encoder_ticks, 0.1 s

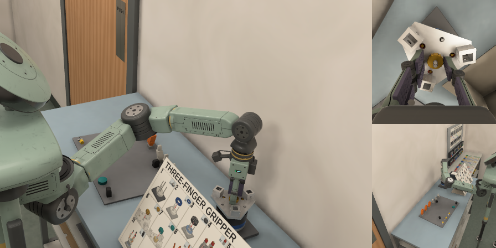R joints -26 104 75 86 77 105 163, 736 -172 136, 0 0 -100, -74 -68 0, 36. Torso joints 616. Base. Camera -15 -936 1014, 49 70 -52, 84 -53 9
1750,3230,2904,3032,2919,3244,3908,36,616,0,0,2048

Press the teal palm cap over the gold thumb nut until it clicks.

1752,3231,2904,3029,2917,3245,3908,43,616,0,0,2048
